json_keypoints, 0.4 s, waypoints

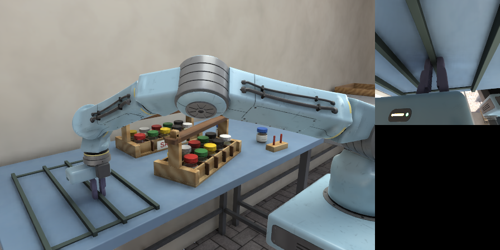R 559 430 13, -1 0 -100, -4 -100 0, 10. Base. Camera -93 696 383, 72 -64 -26, -67 -75 0
{"arm": {"points": [560.9, 430.3, 133.4, 560.0, 445.2, 13.4, 558.8, 415.3, 13.5]}, "base": [0.0, 0.0, 0.000]}

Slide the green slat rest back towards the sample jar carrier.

{"arm": {"points": [577.4, 429.5, 132.4, 577.0, 439.3, 12.4, 576.2, 419.1, 12.4]}}
